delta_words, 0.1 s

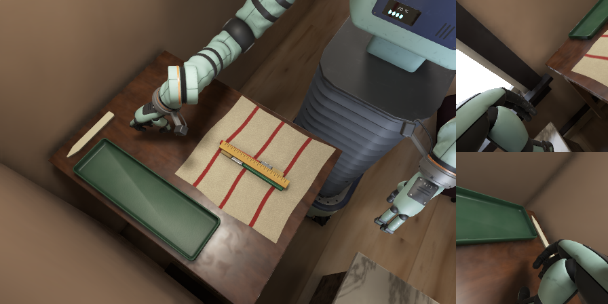R -178 657 376, 1 100 0, -100 1 7, 20, tips 14 17 91, 14 62 92, 5 37 62. L 325 572 152, 0 100 0, 57 0 82, 42, tips 13 -12 104, 18 -66 105, 4 -67 105. Base. Camera 703, 2 90 44, 100 -2 0

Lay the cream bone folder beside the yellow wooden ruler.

R left 53 away 16 cw 12 tipleft 1t500500500i500500500m500499500 L right 0 close 1t500500500i500499500m500500500 B500500500
